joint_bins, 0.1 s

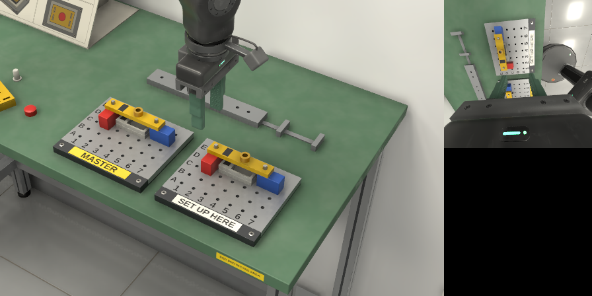R joints 0 32 77 0 71 -116, 574 -60 1084, 0 1 -100, -90 -44 -1, 46. Torso joints 500. Base. Camera 96 -817 1836, 41 61 -68, 84 -54 2

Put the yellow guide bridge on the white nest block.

done
